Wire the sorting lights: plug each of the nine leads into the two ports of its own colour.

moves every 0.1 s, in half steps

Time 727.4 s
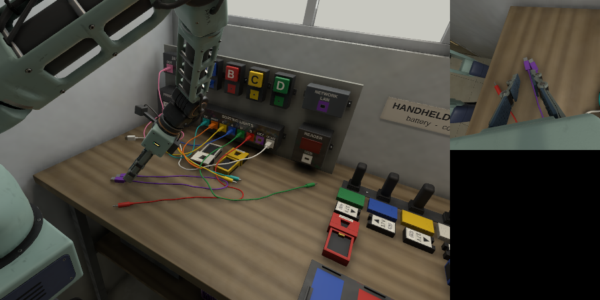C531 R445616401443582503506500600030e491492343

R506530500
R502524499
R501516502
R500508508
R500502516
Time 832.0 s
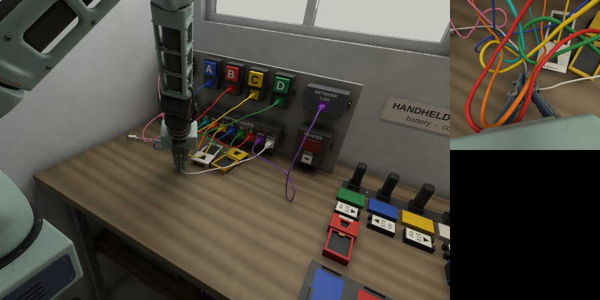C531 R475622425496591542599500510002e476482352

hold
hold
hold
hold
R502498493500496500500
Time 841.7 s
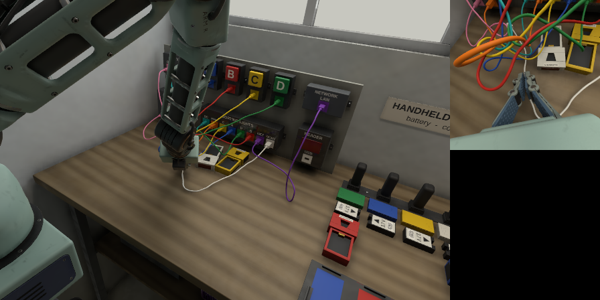C531 R477618420497575566600500505002e492489333

R487486445496500501500
R489490443496498501500
R491492442494498500500
R492500446494496500500
R493506450494494500500
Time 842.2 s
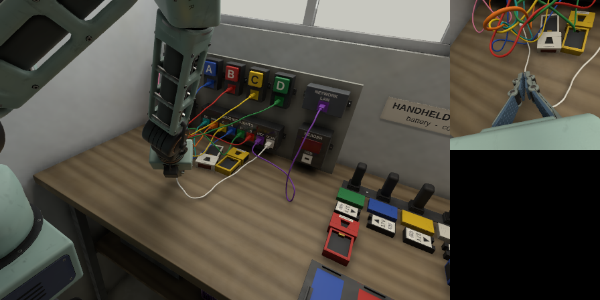C531 R474616404496577563600500507002e489483323

R497510451494492500500
R497512451494492500500
R495514460494494500500
R498516468496496499500
R500514475496496501500
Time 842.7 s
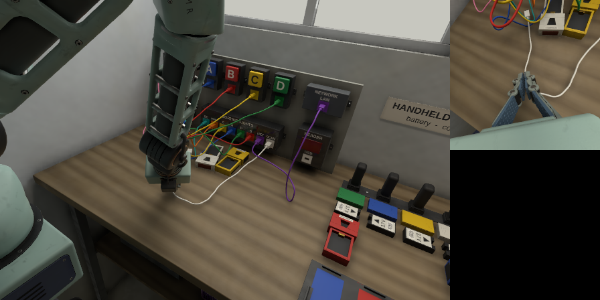C531 R473619392493580559599500513002e491483316

R500512484
R500506492
hold
hold
hold
hold
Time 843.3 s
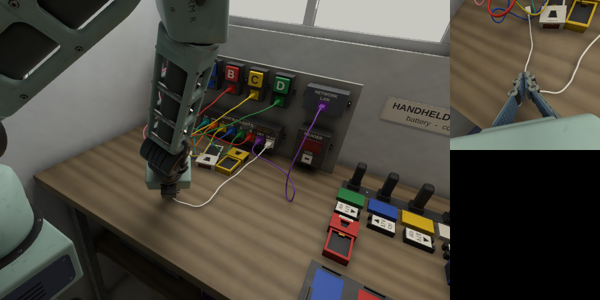C531 R473621390491581558599500514002e492484315

R500500500499500498510
R500500500499500498507
R500500500500500500500
hold
R500500500500500500511
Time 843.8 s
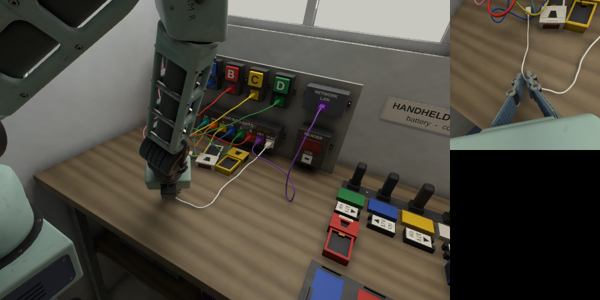C531 R473621390492581558599500514009e491484315

hold
hold
hold
hold
R501498502
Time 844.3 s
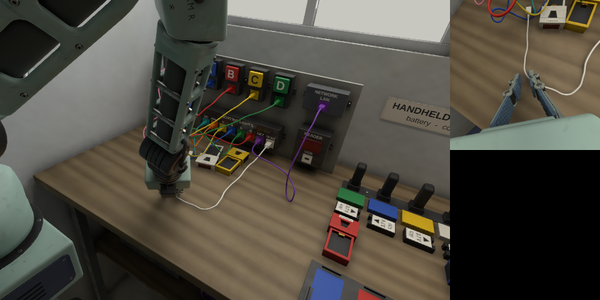C531 R473621390492581558599500514020e491484315

R503488512502502499500
R505476526504506501500
R508474545506510500500
R513482565511512501500
R515490579513512501500
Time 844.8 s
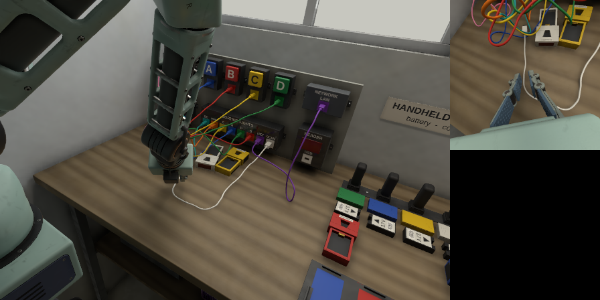C531 R476616402496577563600500507020e489482319

R515496579511510501500
R511500574510508499500
R509502564508506500500
R505504550506504500500
R504504538
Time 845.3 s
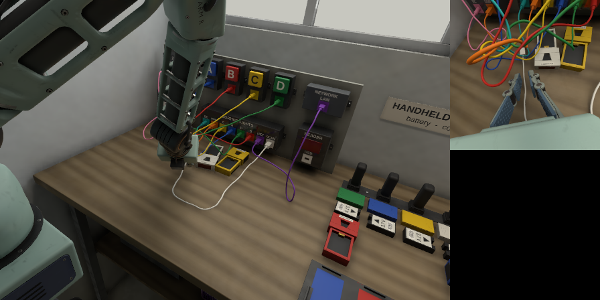C531 R478616419500573569600500501020e491487332

R502502522
hold
R499500502502500499500
hold
hold
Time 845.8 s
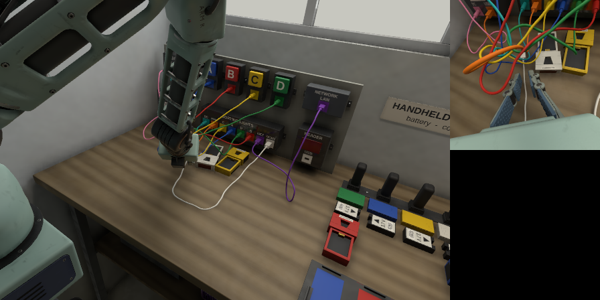C531 R478616422500572570600500500020e491488334

R496506509502508499500e498506517
R493512519504514499500e494512539
R492518523504516499500e493516550
R493520520504516501500e494520547
R498520517
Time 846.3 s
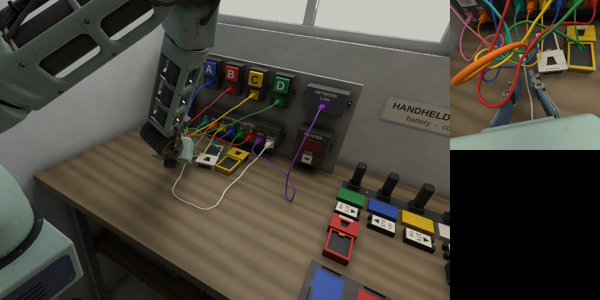C531 R477620426508570571599500488020e490492343

R501518512
R502510506
R501504502
hold
R501502502500500500490
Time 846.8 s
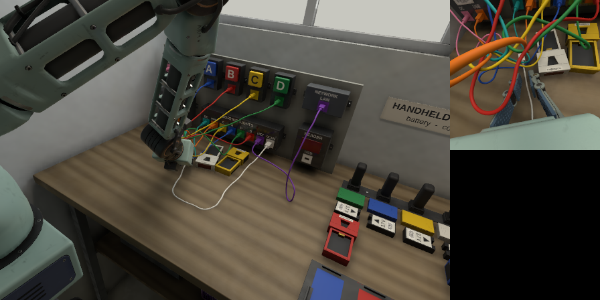C531 R477622428508569572599500488020e491494345

R501502502500500500490
R498502501500500500482
hold
hold
hold
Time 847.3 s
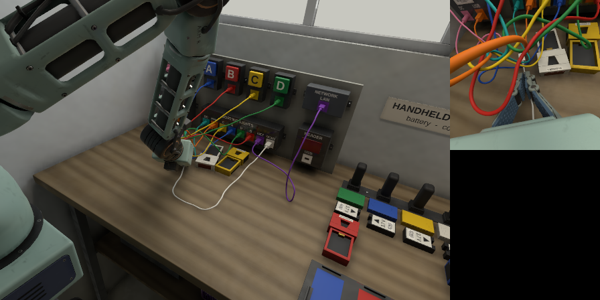C531 R477622428509569572599500488003e491495346

hold
hold
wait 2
R496492501504502499500
R492482502508502498500
R488476501510502497500
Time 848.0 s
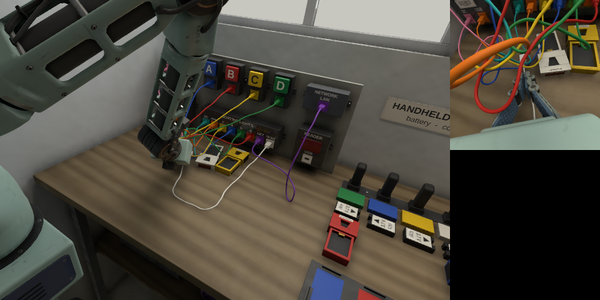C531 R476620428510567573599500487002e491494346

R486472502512502499500
R482470503516504498500
R482472503518502497500
R484478502516502498500
R487484499510502499500
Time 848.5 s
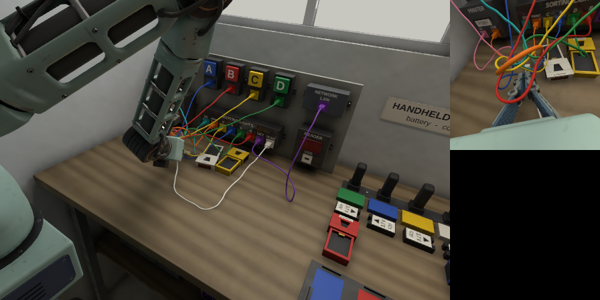C531 R472613429513557581599499485002e492495345

R492490500506500500500
hold
hold
hold
hold
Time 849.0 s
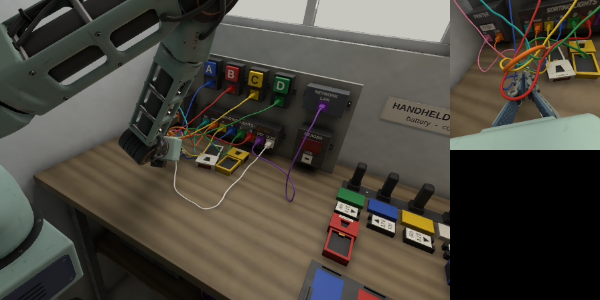C531 R471612429513554583599500485002e492496344

hold
R500502500
hold
hold
hold
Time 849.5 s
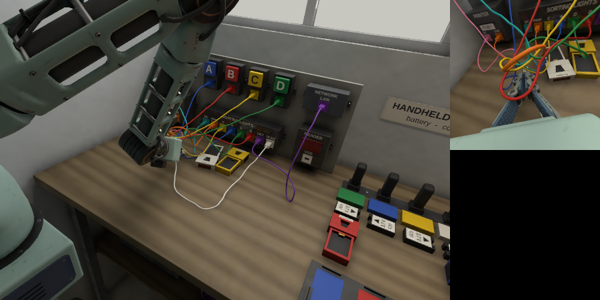C531 R471612429513554583599500485002e493496345

R499494498
R501488496
R502482493
R504478491
R503478487
